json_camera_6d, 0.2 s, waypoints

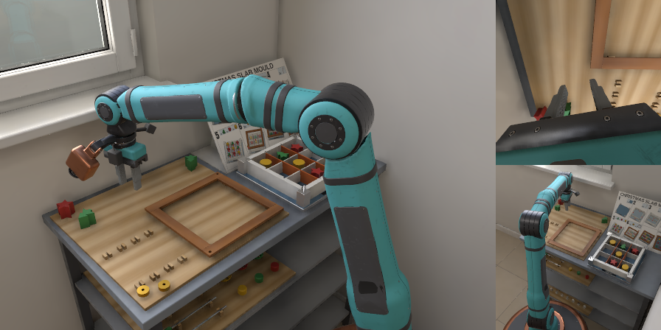R -319 47 1191, 0 86 51, 86 26 -43, 43. Camera 753, 1 -86 -51
{"arm": {"position": [-0.319, 0.047, 1.191], "rotation": [0.507, -0.442, 0.740, 0.862, 0.260, -0.435], "gripper": 0.043}}

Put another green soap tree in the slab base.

{"arm": {"position": [-0.388, 0.069, 1.157], "rotation": [0.469, -0.446, 0.763, 0.883, 0.243, -0.401], "gripper": 0.043}}
